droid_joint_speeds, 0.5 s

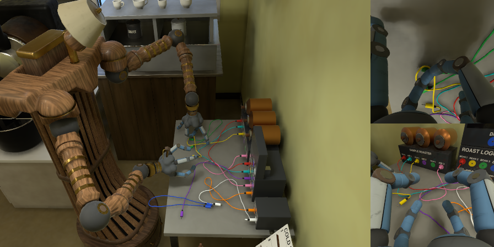R joints 48 79 -134 133 -45 -51 -116, 571 31 147, 69 70 -18, 42 -58 -69, 76, tips 0 -48 179, 48 0 179, 0 48 179, -48 0 179. L joints 65 99 -123 128 76 -58 -47, 488 335 30, 0 -1 -100, 36 93 -1, 0, tips 0 7 165, 124 0 174, 0 -7 167, -116 0 177. Torso joints 350. Base. Camera 950 -1029 1328, -27 72 -64, 95 31 -5

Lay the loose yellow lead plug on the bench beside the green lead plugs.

[0.00, 0.00, 0.00, 0.00, 0.00, 0.00, 0.00, 0.61, 0.000, 0.000, 0.000, 0.000, 0.000, 0.000, 0.000, 0.000, 0.000, 0.000, 0.000, 0.000, 0.00, 0.00, 0.00, 0.00, 0.00, 0.00, 0.00, 0.77, 0.000, 0.109, 0.055, 0.023, 0.000, -0.015, 0.000, -0.137, 0.089, -0.052, 0.000, -0.031, 0.000, 0.000, 0.000, 0.000]
